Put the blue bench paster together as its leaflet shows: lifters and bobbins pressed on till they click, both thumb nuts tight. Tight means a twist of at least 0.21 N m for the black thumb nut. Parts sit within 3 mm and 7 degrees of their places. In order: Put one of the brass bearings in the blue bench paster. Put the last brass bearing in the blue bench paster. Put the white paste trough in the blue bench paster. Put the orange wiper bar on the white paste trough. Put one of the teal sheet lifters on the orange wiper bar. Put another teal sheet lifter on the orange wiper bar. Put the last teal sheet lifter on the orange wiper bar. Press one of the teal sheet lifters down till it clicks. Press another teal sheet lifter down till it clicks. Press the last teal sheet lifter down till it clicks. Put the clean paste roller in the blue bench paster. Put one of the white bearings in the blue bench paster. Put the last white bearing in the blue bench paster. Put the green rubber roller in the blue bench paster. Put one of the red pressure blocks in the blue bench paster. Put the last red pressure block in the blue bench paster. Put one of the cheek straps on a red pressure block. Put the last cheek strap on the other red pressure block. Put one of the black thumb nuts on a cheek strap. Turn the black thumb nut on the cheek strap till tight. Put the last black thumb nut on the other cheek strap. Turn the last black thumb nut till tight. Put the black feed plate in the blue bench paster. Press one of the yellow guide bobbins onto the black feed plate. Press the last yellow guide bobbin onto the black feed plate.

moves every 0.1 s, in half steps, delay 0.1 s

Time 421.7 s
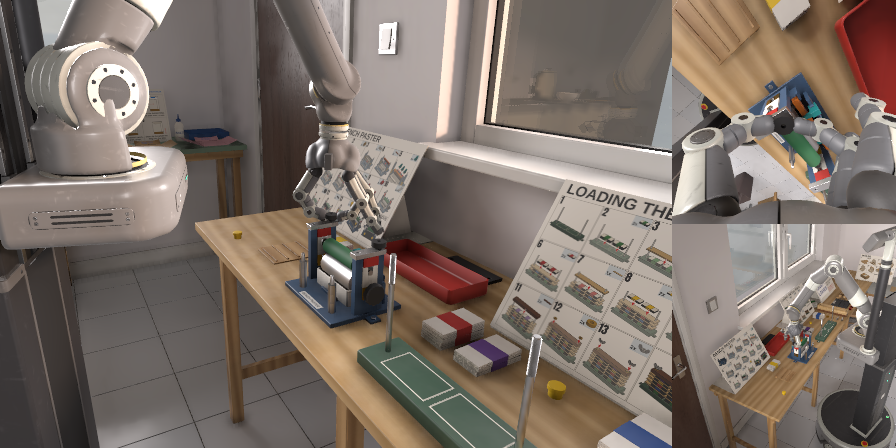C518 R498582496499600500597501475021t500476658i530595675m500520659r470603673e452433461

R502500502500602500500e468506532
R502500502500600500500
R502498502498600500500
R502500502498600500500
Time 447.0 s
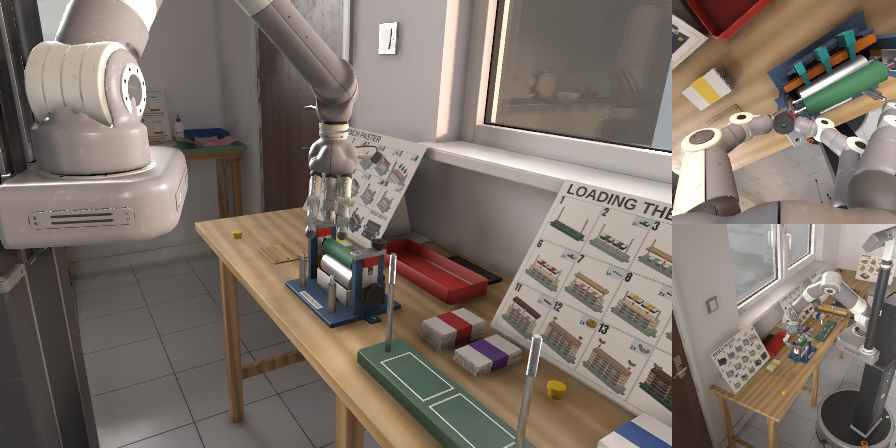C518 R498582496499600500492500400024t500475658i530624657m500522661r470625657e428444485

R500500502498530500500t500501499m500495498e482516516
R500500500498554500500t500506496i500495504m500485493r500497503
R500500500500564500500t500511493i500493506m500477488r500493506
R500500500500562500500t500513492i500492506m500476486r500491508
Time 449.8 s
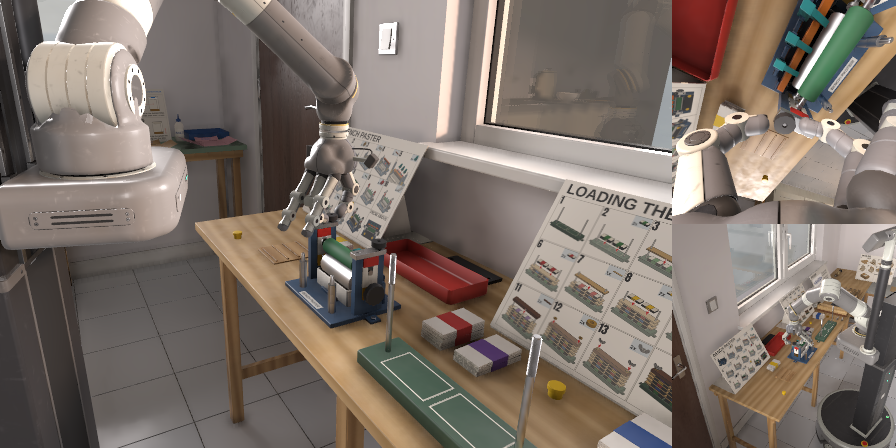C518 R498582496499600500443499418032t500471658i530624657m500527660r470624658e422450491

Rt500503500m500495500
Rt500502500m500495500
Rt500503500m500499500
R500500500t500503500m500501500
Rt500504500
R500500500500504500500t500500499
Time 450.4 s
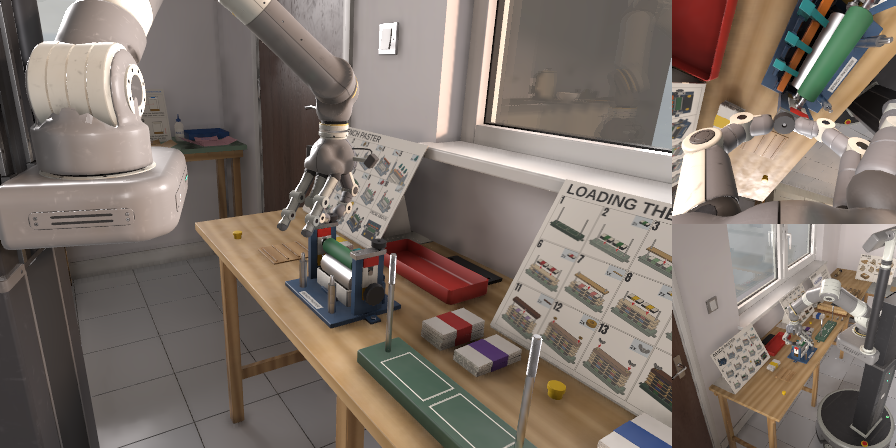C518 R498582496499600500443499418025t500476658i530624657m500524660r470624657e422450491

R500500500500522500500t500503497i500497502m500490496r500498502
R500500500500540500500t500509494i500493506m500482491r500494505
R500500500500530500500t500513493i500492506m500476487r500493506
Ri500492506m500479489r500493506
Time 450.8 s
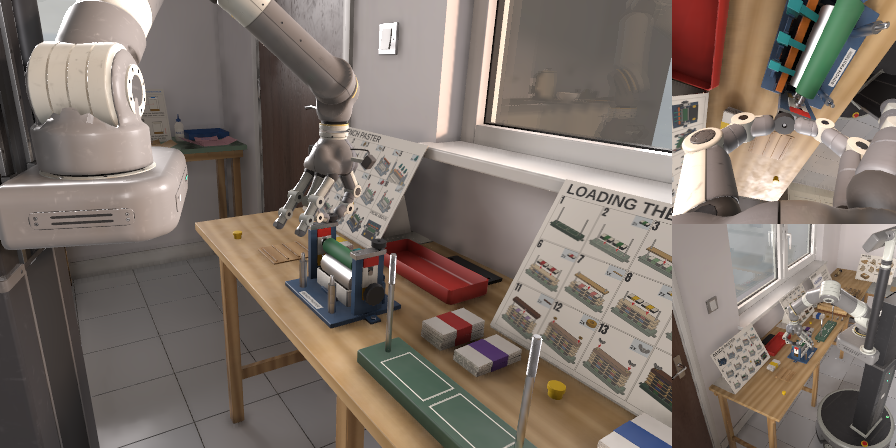C518 R498582496499600500430499428021t500477657i530621659m500521659r470623659e421452493

Rt500513494i500492506m500478489r500492506
Ri500492505r500492506
R500498500500504500500i500492505r500492506
R500500500500524500500i500492505r500492505
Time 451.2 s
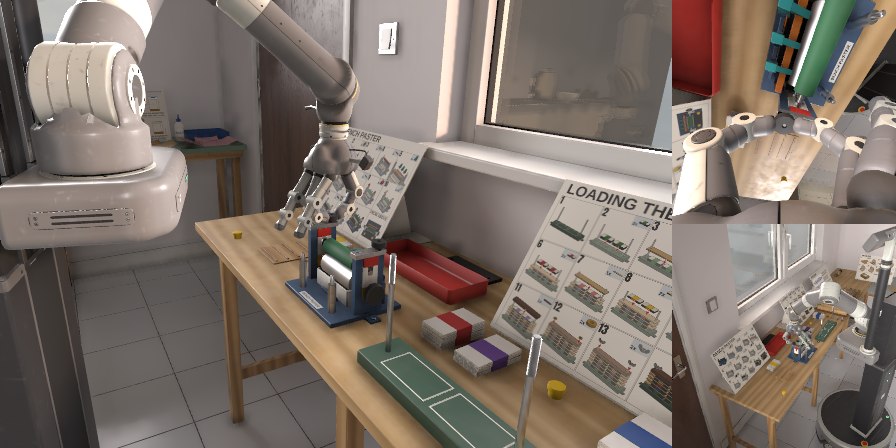C518 R498582496499600500428499431019t500478657i530612667m500521659r470613666e420452493

R500500500500540500500i500492504r500495503
R500498502500530500500i500493504
R500500500i500493504m500478488r500496502
R500500500500504500500
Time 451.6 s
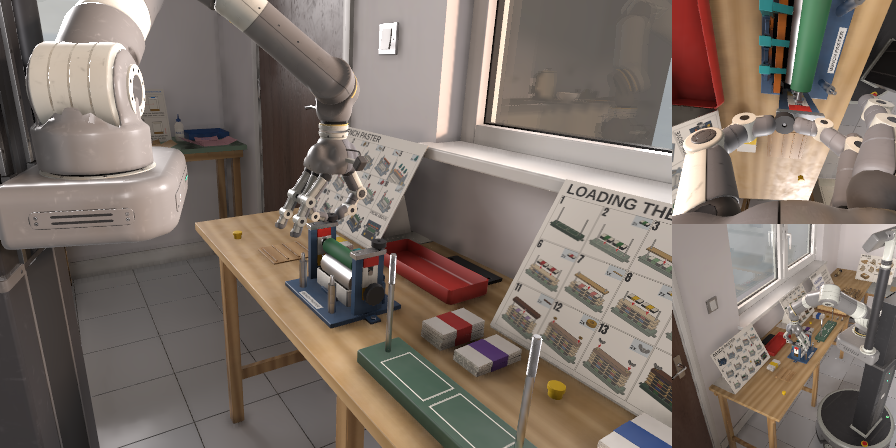C518 R498582496499600500415499447020t500478657i530602672m500521660r470606671e418455495

Ri500494503r500495503
Rr500495502
Rt500509495i500498501m500483491r500497501
Rt500503499i500501499m500493498r500501499
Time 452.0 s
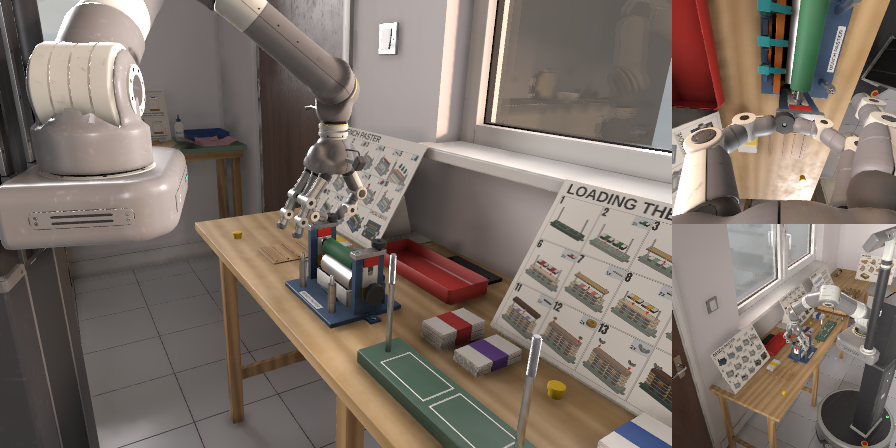C518 R498582496499600500415499447020t500478657i530595676m500521660r470600674e418455495

Rt500499500i500503499m500500501r500504498
Rt500498500m500502500
Rt500497500m500503500
Rt500496500m500503499
Rt500493500i500513493m500506499r500511493
